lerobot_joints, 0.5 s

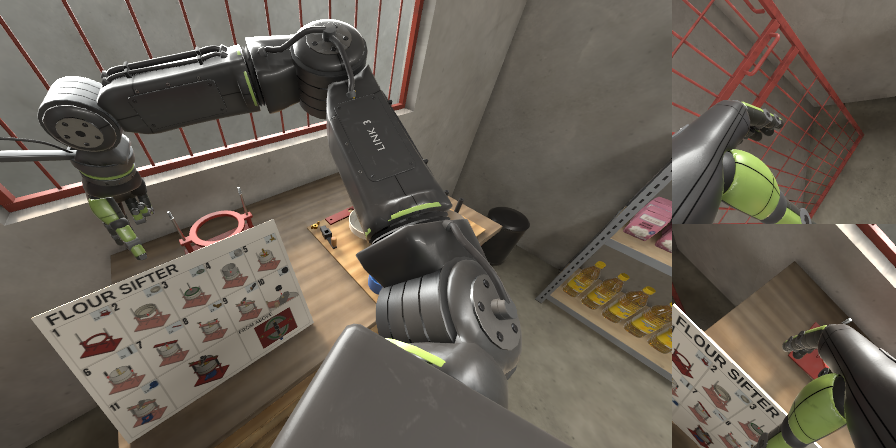R joints 125 34 -119 93 105 -66 64, 522 -131 329, -27 18 -95, 95 -11 -30, 96, tips 15 -12 123, 24 105 124, 6 106 125, -10 40 66, -21 39 60. L joints 82 77 -38 125 83 -106 51, 375 345 415, 1 0 -100, -98 -17 -1, 96, tips 15 12 123, 21 -106 124, 4 -106 125, -13 -107 122, -28 -104 102. Torso joints 466. Base. Head -58 42. Camera 67 -69 642, 39 -63 -67, -85 -53 0
{"right_j1.pos": 125.1, "right_j2.pos": 33.7, "right_j3.pos": -118.8, "right_j4.pos": 92.7, "right_j5.pos": 104.5, "right_j6.pos": -65.7, "right_j7.pos": 64.0, "right_grip.pos": 100, "right_thumb_x.pos": 15.1, "right_thumb_y.pos": -12.3, "right_thumb_z.pos": 123.0, "right_index_x.pos": 24.0, "right_index_y.pos": 105.4, "right_index_z.pos": 124.3, "right_middle_x.pos": 6.1, "right_middle_y.pos": 106.3, "right_middle_z.pos": 125.3, "right_ring_x.pos": -9.9, "right_ring_y.pos": 39.9, "right_ring_z.pos": 66.2, "right_little_x.pos": -21.1, "right_little_y.pos": 39.3, "right_little_z.pos": 59.7, "left_j1.pos": 82.3, "left_j2.pos": 76.9, "left_j3.pos": -37.7, "left_j4.pos": 125.4, "left_j5.pos": 82.6, "left_j6.pos": -106.0, "left_j7.pos": 50.9, "left_grip.pos": 100, "left_thumb_x.pos": 15.0, "left_thumb_y.pos": 12.0, "left_thumb_z.pos": 123.1, "left_index_x.pos": 21.1, "left_index_y.pos": -105.7, "left_index_z.pos": 124.2, "left_middle_x.pos": 4.0, "left_middle_y.pos": -106.2, "left_middle_z.pos": 125.3, "left_ring_x.pos": -12.6, "left_ring_y.pos": -106.9, "left_ring_z.pos": 121.5, "left_little_x.pos": -28.2, "left_little_y.pos": -104.4, "left_little_z.pos": 102.2, "t1.pos": 466.1, "forward.pos": 0.0, "left.pos": 0.0, "turn_left.pos": 0.0, "pan.pos": -58.0, "tilt.pos": 42.0}

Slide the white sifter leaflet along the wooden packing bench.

{"right_j1.pos": 126.0, "right_j2.pos": 33.4, "right_j3.pos": -119.4, "right_j4.pos": 89.8, "right_j5.pos": 110.0, "right_j6.pos": -78.3, "right_j7.pos": 69.5, "right_grip.pos": 100, "right_thumb_x.pos": 14.9, "right_thumb_y.pos": -12.0, "right_thumb_z.pos": 123.1, "right_index_x.pos": 23.6, "right_index_y.pos": 105.5, "right_index_z.pos": 124.3, "right_middle_x.pos": 5.4, "right_middle_y.pos": 106.3, "right_middle_z.pos": 125.3, "right_ring_x.pos": -10.0, "right_ring_y.pos": 40.1, "right_ring_z.pos": 66.9, "right_little_x.pos": -20.8, "right_little_y.pos": 39.0, "right_little_z.pos": 60.3, "left_j1.pos": 82.3, "left_j2.pos": 76.9, "left_j3.pos": -37.7, "left_j4.pos": 125.4, "left_j5.pos": 82.6, "left_j6.pos": -106.0, "left_j7.pos": 50.9, "left_grip.pos": 100, "left_thumb_x.pos": 15.0, "left_thumb_y.pos": 11.9, "left_thumb_z.pos": 123.1, "left_index_x.pos": 21.1, "left_index_y.pos": -105.6, "left_index_z.pos": 124.2, "left_middle_x.pos": 4.0, "left_middle_y.pos": -106.2, "left_middle_z.pos": 125.3, "left_ring_x.pos": -12.6, "left_ring_y.pos": -106.9, "left_ring_z.pos": 121.5, "left_little_x.pos": -28.2, "left_little_y.pos": -104.3, "left_little_z.pos": 102.2, "t1.pos": 466.1, "forward.pos": -0.1, "left.pos": -0.1, "turn_left.pos": 0.0, "pan.pos": -57.8, "tilt.pos": 42.0}
